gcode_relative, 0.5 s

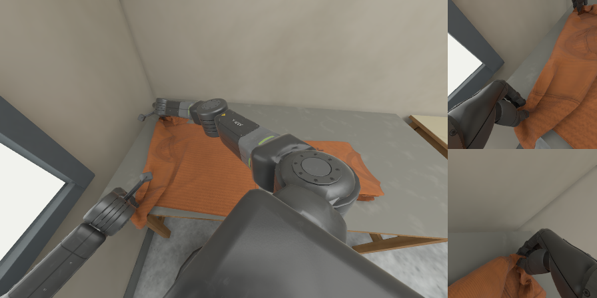R 761 -377 37, 26 -21 -94, 92 -23 31, 0, tips 15 40 124, 22 52 126, 3 47 125, -13 46 122, -28 49 109. L 421 -18 34, 2 -14 -99, -99 -14 0, 0, tips 14 -38 125, 21 -51 126, 4 -51 126, -12 -47 122, -27 -49 109. Base. Head -50 48. Camera 65 -62 575, 40 -51 -76, -77 -64 3

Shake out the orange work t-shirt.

T1 G91 G1 X0.8 Y-0.6 Z4.4 A0.0 B0.0 C0.0 S9.8
T1 M100 (thumb) -3.7 -45.6 15.0
T1 M100 (index) 1.8 34.6 10.1
T1 M100 (middle) -1.3 29.0 5.8
T1 M100 (ring) -1.0 22.5 2.0
T1 M100 (little) -2.1 23.5 1.0
T2 G91 G1 X0.2 Y-0.4 Z4.1 A0.0 B0.0 C0.0 S12.3
T2 M100 (thumb) -4.2 44.9 14.9
T2 M100 (index) 3.7 -37.0 8.6
T2 M100 (middle) -0.8 -29.0 5.4
T2 M100 (ring) -2.1 -28.4 2.0
T2 M100 (little) -2.4 -23.2 1.1
